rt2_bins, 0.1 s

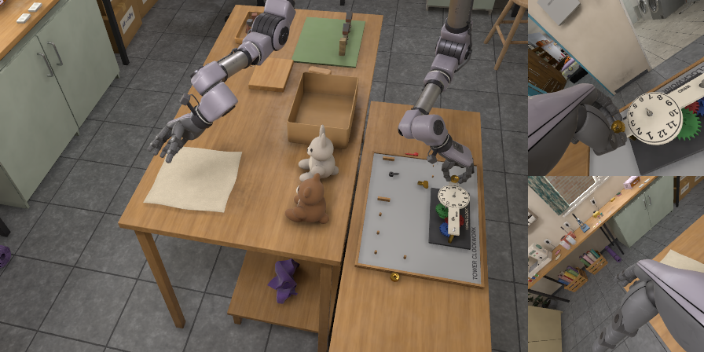R 774 -276 354, 87 -8 -49, -31 -86 -40, 96, tips 15 -12 123, 26 105 124, 5 106 125, -16 106 122, -40 102 103. L 219 384 92, -2 2 -100, 41 -91 -3, 19, tips 15 -30 124, 22 -64 125, 5 -64 125, -11 -40 59, -27 -38 54. Base. Camera 1383 536 1305, -53 -41 -74, -55 83 -6

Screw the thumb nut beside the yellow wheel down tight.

0 128 128 128 128 128 128 0 128 128 128 128 128 128 128 128 128 128 128 128 128 128 128 128 128 128 128 127 86 245 128 126 128 128 129 128 128 128 128 128 128 128 128 127 127 128 128 128
